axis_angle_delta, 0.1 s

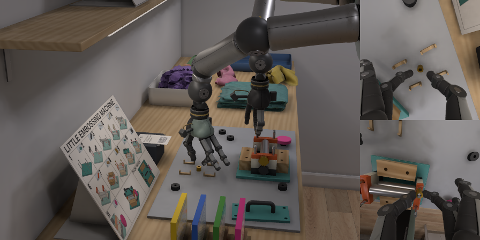R 415 -67 121, 0 -1 -100, 26 -97 0, 10, tips 0 -16 144, 23 79 144, 0 12 146, -23 78 145. L 594 62 53, 1 1 -100, 85 -53 0, 28, tips 0 23 145, 23 -99 132, 0 -22 147, -23 -100 131. Base. Camera 337 1568 765, 19 -92 -35, -98 -21 -1

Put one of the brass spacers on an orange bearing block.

right position: 0.0 0.0 -0.6; gripper: 0.0; thumb: 0.0 0.7 -0.2; index: 0.0 0.0 0.0; middle: 0.0 -1.2 -0.5; ring: 0.0 0.0 0.0
left gripper: 2.8; thumb: 0.0 0.0 0.0; index: 0.0 -0.4 -0.4; middle: 0.0 0.0 0.0; ring: 0.0 -0.3 -0.3
base: 0.0 0.0 0.0
